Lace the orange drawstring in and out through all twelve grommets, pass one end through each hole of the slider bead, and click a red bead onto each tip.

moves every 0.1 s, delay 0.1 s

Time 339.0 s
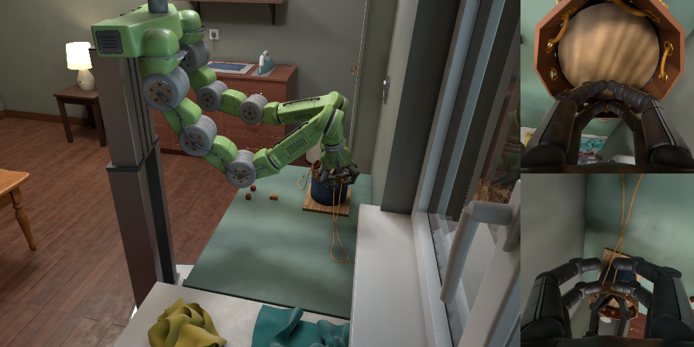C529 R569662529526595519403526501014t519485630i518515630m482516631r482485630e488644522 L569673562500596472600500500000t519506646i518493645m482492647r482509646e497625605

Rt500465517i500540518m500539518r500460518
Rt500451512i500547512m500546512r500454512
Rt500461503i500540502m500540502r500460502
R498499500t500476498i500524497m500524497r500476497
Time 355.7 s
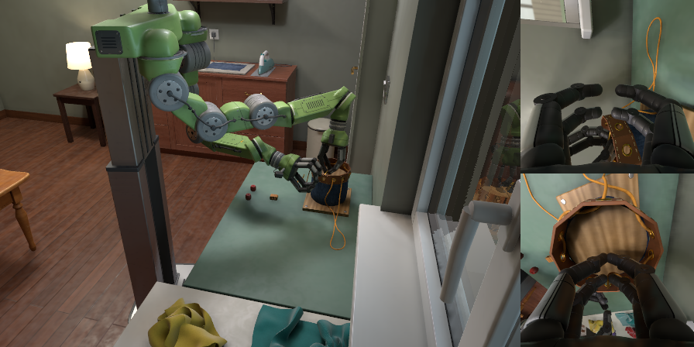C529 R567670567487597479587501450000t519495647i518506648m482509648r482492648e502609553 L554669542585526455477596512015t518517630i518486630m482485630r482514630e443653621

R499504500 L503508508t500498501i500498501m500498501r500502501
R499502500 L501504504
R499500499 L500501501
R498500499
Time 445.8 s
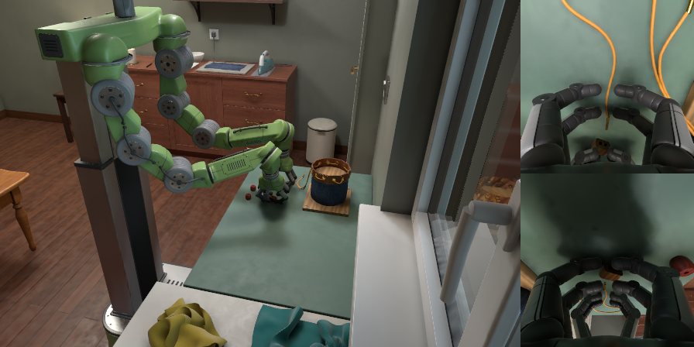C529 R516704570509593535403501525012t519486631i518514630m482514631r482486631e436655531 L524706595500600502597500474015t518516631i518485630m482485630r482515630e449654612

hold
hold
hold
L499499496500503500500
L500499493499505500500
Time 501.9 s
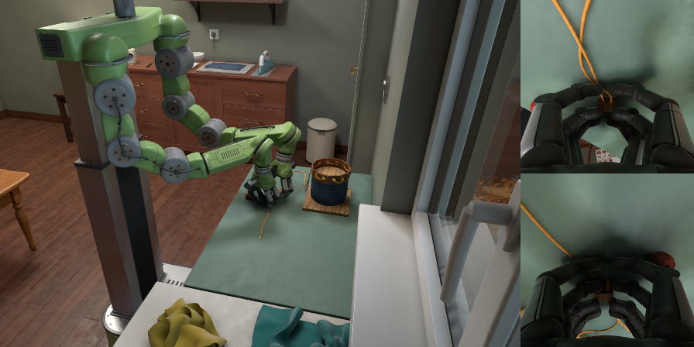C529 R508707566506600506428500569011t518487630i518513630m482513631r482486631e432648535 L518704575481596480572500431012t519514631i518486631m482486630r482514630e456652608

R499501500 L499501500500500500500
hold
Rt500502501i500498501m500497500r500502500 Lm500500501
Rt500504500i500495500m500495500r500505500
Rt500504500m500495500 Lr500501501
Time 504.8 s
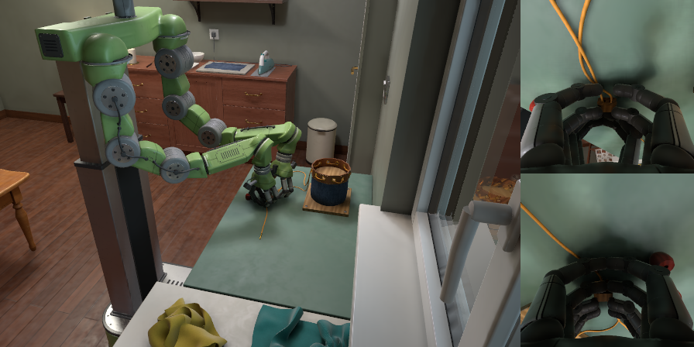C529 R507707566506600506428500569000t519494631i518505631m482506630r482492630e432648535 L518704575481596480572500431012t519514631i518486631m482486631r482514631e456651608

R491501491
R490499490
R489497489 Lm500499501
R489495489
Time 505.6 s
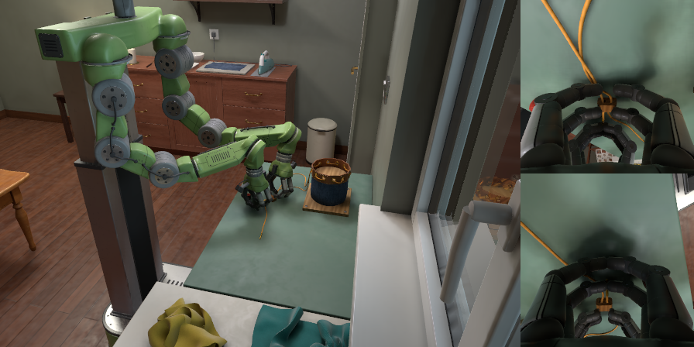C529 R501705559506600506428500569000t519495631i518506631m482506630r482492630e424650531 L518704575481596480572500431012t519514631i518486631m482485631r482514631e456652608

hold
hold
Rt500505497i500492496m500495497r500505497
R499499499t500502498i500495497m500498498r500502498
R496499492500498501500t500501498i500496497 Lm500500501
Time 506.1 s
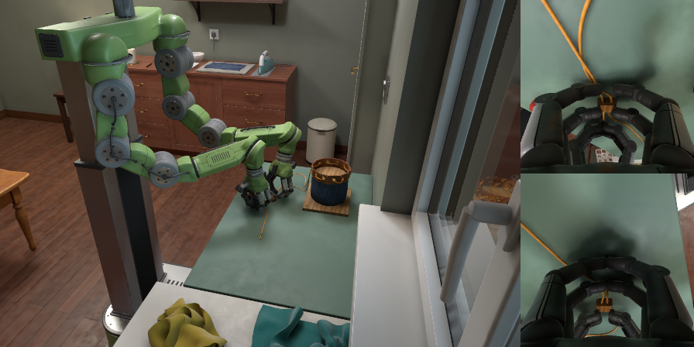C529 R500705558506600506428500569000t519495631i518506631m482507630r482492630e424650531 L518704575481596480572500431012t519514631i518486631m482486631r482514631e456651608

R493499483499497501500i500496497
R492499477499496500500m500498499r500503499
R491498475499496500500i500497498
R490499473499495501500
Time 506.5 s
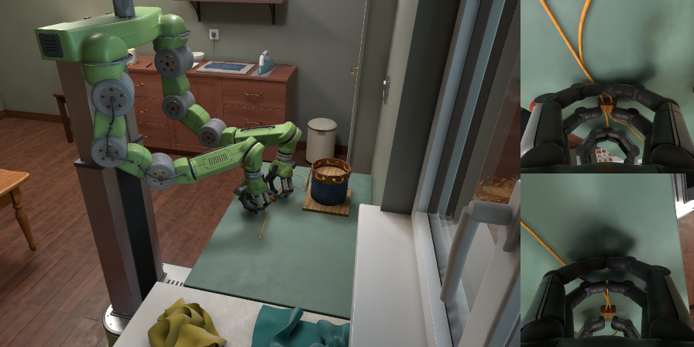C529 R498705552505600505425500566000t519493631i518506631m482507630r482492630e421650529 L518704575481596480572500431012t519514631i518486631m482486631r482514631e456651608

R490499473499495501500t500502499 Lr500501500
R490499471498495501500
R489500469498495501500
R488500468498494501500i500497498
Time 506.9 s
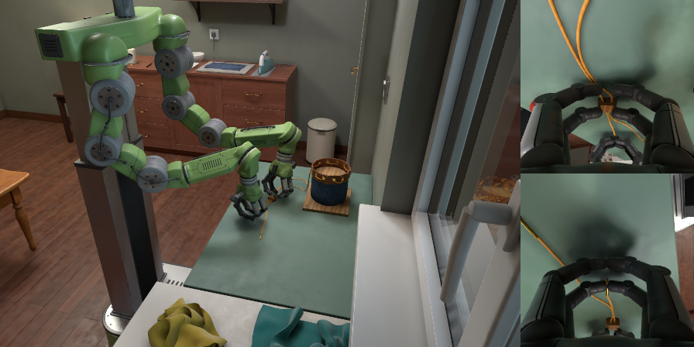C529 R494704540503600504420500560000t519493631i518506631m482507630r482492630e417651526 L518704575481596480572500431012t519514631i518486631m482486631r482515631e456651608

R487500467498494501500t500501499
R488499467498494501500
R489499468498495501500 Lr500500501
R489500471498495501500
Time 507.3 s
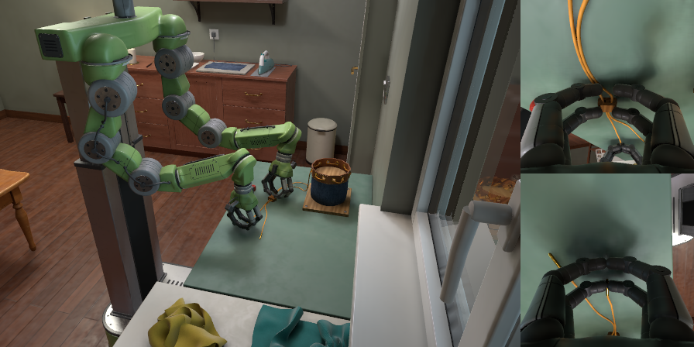C529 R490704528502600503416500554000t519493631i518506631m482507630r482492631e412652523 L518704575481596480572500431012t519514631i518486631m482486631r482515630e456651608

R490501474499495501500i500498498
R491503478499496501500
R493504481499497501500
R494504484498498501500
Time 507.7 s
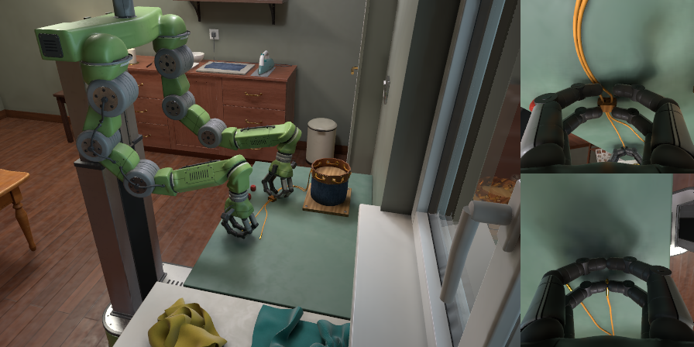C529 R486705516501600501412500548000t519493631i518506630m482507630r482492631e409653522 L518704575481596480572500431012t519514631i518486631m482486631r482514631e456651608

R495504486499498500500t500501499
R496503492499498500500
hold
hold
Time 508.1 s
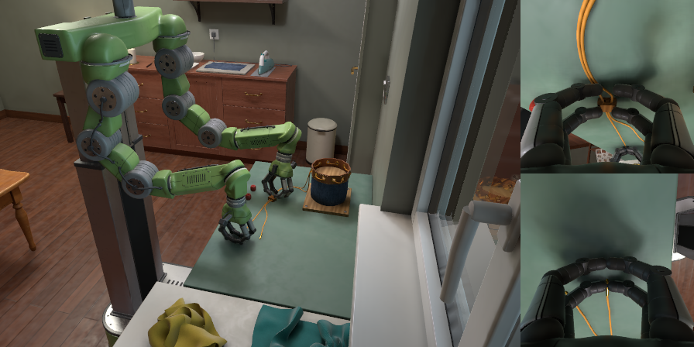C529 R484707511500600500411500546000t519493630i518506630m482507630r482492631e408653521 L518704575481596480572500431012t519514631i518486631m482486631r482514631e456651608

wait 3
R500499500
Lr500499500
Lm500499500
Lm500499500
Lm500500501
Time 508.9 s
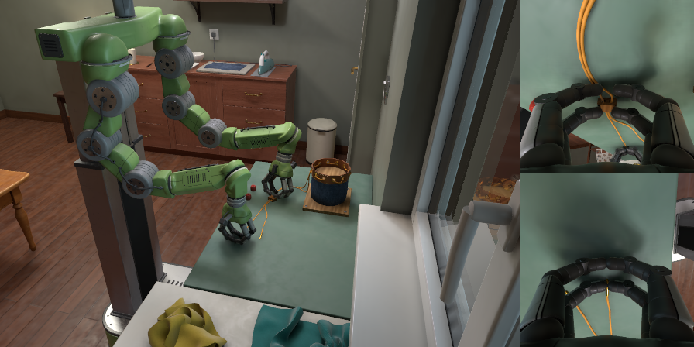C529 R484707511500600500411500546000t519493630i518506630m482507630r482492631e408653521 L518704575481596480572500431012t519514631i518486631m482486630r482513630e456651608

Lm500500501
Rt500498500i500502500m500500499r500500499 Lr500501500
Rt500492500i500509500m500505500r500495500
Rt500488500i500513500m500509500r500492500
Ri500511501
Rt500496500
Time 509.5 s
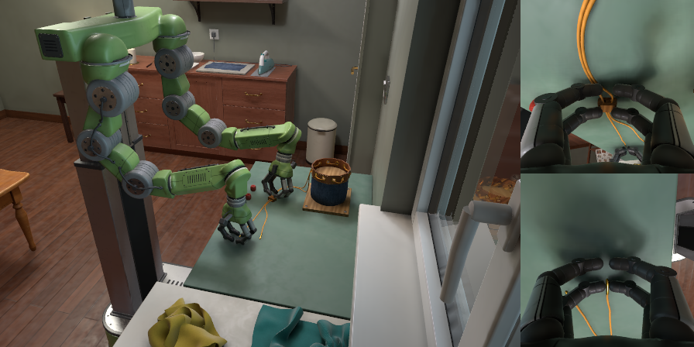C529 R484706511500600500411500546011t519486630i518513630m482511630r482488630e408653521 L518704575481596480572500431012t519514631i518486631m482486630r482514630e456652608

Ri500501500
Rt500501500
Ri500499500
Rt500501500
Ri500499500
hold
Rt500501500i500499500
hold
Lm500499501
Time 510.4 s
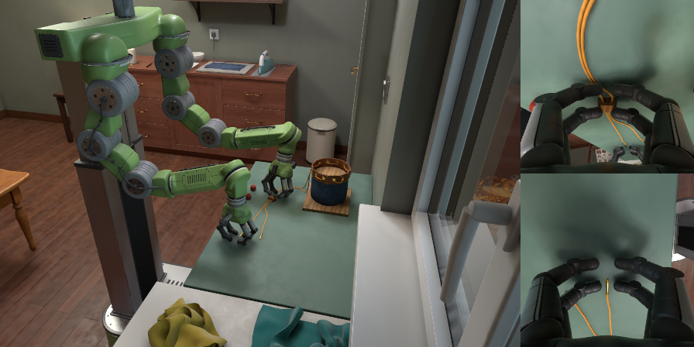C529 R484707511500600500411500546018t519483630i518517631m482516630r482484631e408653521 L518704575481596480572500431012t519514631i518486631m482486630r482514630e456652608

R500498501
R499490501 L499499500
R499481500500501500500 L500497501
R501471499500503500500 L500495501
R503467498500508500500 L500494502
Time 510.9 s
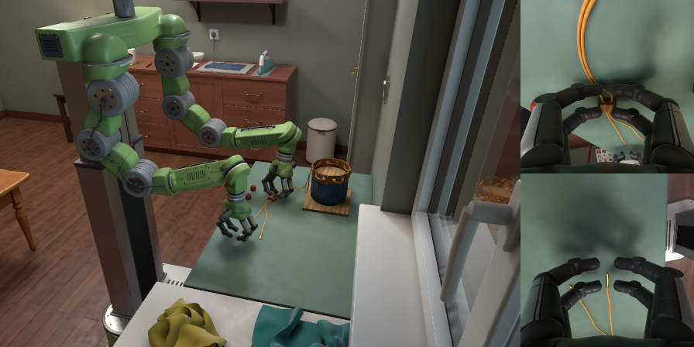C529 R484701511500600500411500546017t519483630i518517631m482516630r482484631e409652521 L518703575481596480572500431012t519514631i518486631m482486631r482514630e456651608

R509474495500518500500 L500494501m500500499
R514485492500528500500 L500494502
R517491490500534500500 L502493503
R517492490500536500500 L504493504
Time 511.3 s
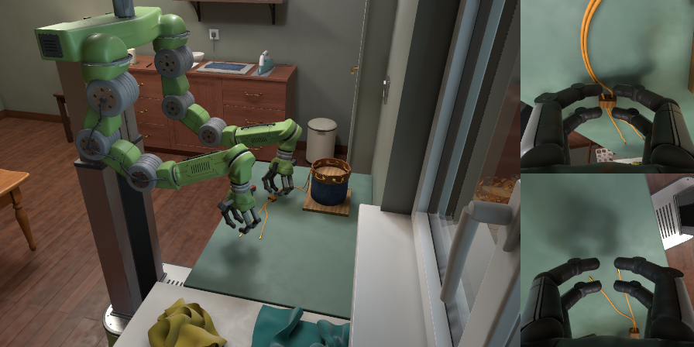C529 R488693509500600500424500565017t519483630i518517631m482516630r482484631e413647520 L518701575481596480572500431012t519514631i518486631m482486631r482514630e457650608

R517493490500536500500e520492495 L504492505
R517493490500536500500e520494495 L504492506
R517492490500536500500e519491495 L504492505e504498500
R516492490500535499500 L504491504
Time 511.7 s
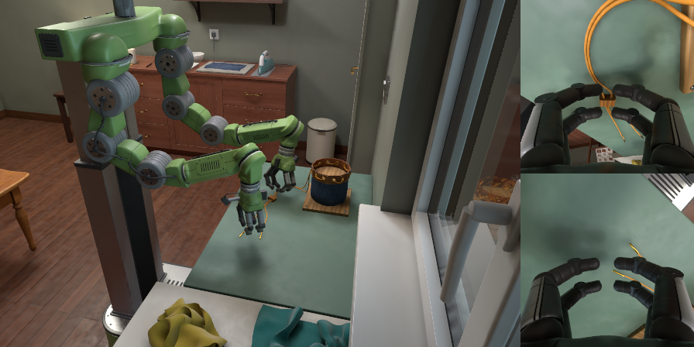C529 R496690505499600500472500596017t519483630i518517631m482516630r482484631e421643518 L521698578481596480572500431012t519514631i518486631m482486630r482514630e458649609

R517492490500535499500 L502491505501502498500
R517492490500536499500 L502489505502504497500
R517492490500536500500 L501489505503505496500
R517492490500536500500 L501489505503505496500
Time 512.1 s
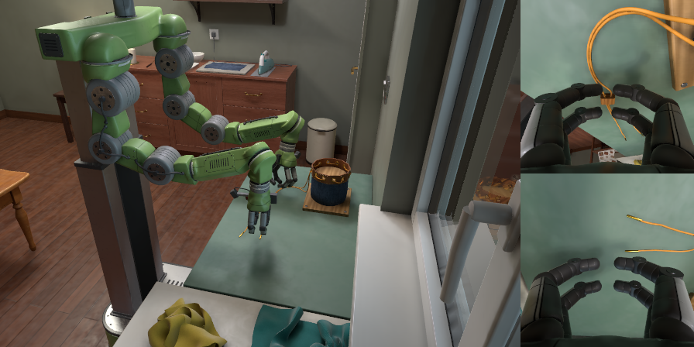C529 R504687501500600500523500597017t519483630i518517631m482516630r482484631e428638516 L522694579483597482570499429012t519514631i518486631m482486630r482514630e459648609

R517492490499535500500 L501489505503505495500
R517492490499535499500 L502488505503506495500
R517492490500536499500 L500490504504506496500
R517492490500536499500 L499492504504505496500
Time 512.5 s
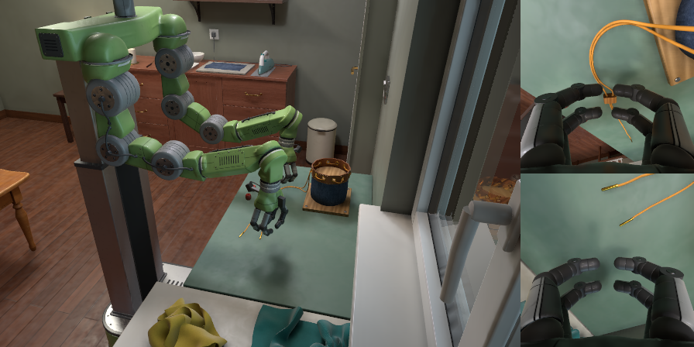C529 R510684497499600500562500578017t519483630i518517631m482516630r482484631e436632514 L523691581488598487565498424012t519514631i518486631m482486630r482514630e458647609

R517492491500535500500 L499493503504505496500
R517492491500535500500 L499492502503505496500
R517491490500535499500 L499492502503505496500
R516492490499536499500 L499492503503505496500
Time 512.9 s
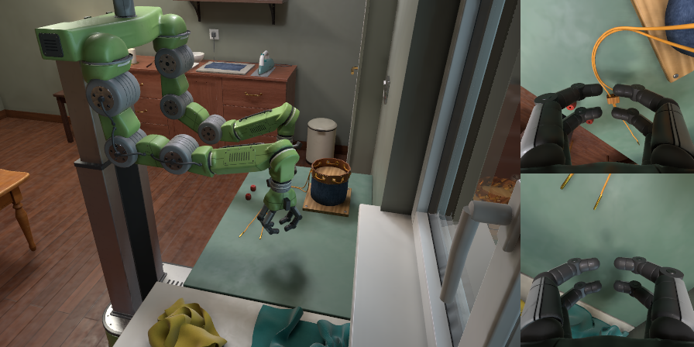C529 R519681492499600501595501532017t519483630i518517631m482516630r482484631e443626511 L523687583494600493558498419012t519514631i518486631m482486630r482514630e456647608

R516492490499536499500 L499494503503504497500
R517492490500535499500e518488493 L499495502503503498500
R516492491500532499500e518489493 L499496501502503498500
R514493492500529500500 L499496501502503498500
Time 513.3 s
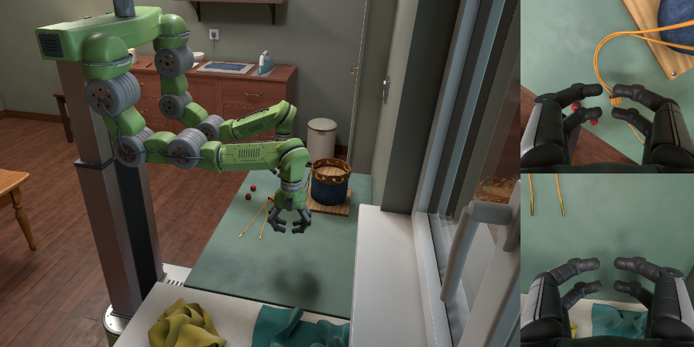C529 R526678488500600500598500482017t519483630i518517631m482516630r482484631e450620508 L523685584498600498554499416012t519514631i518486631m482486630r482514630e455647608

R510495494500523500500 L499496501502503498500
R506496496499515499500 L499496502
R502497499499508499500 L498498501501501499500
L498499501
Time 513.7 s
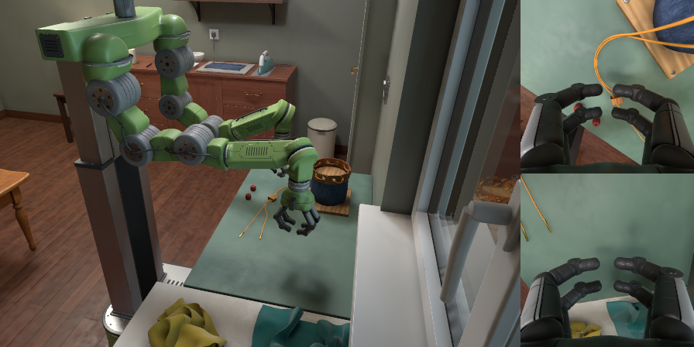C529 R530677486499600500590501456017t519483630i518517631m482516630r482484631e455616506 L524684584500600500551500414012t519514631i518486631m482486630r482514630e455648607

hold
hold
hold
B494505500
B483513500
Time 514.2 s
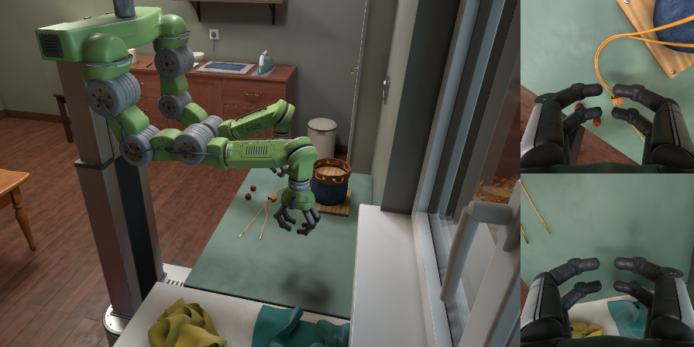C529 R530676486500600500589500454017t519483630i518517631m482516630r482484631e455615507 L523684584500600500551500414012t519514631i518486631m482486630r482514630e454648607

B470522500
B460529501
B453534501
B450537501
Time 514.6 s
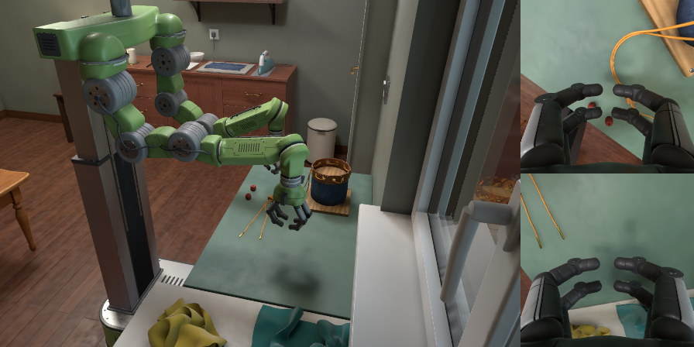C529 R525677492500600500589501454017t519483630i518517631m482516630r482484631e447615517 L518684591500600501551501414012t519514631i518486631m482486630r482514630e446648618

B451536501
B456533501
R502502497 B464527501
B474519500
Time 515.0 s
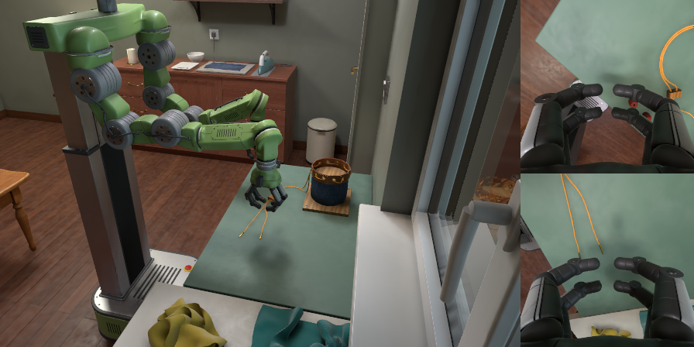C529 R506676516500600499589500454017t519483630i518517631m482516630r482484631e432615536 L499684615501600500551500414012t519514631i518486631m482486630r482514630e431648637

B486510500
hold
hold
hold
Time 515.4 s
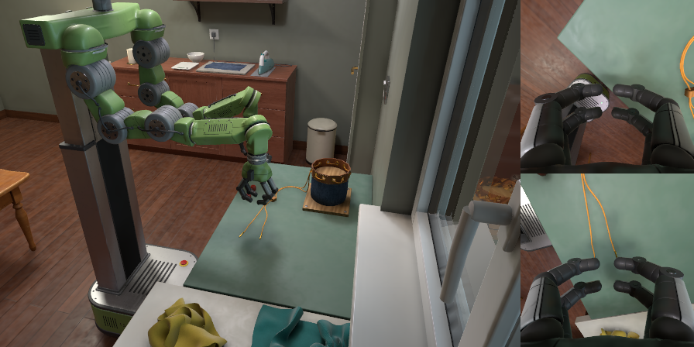C529 R501676523500600499589499455017t519483630i518517631m482516630r482484631e427615543 L494683622501600500551500414012t519514631i518486631m482486630r482514630e425648644

hold
hold
R492505504
R487515504
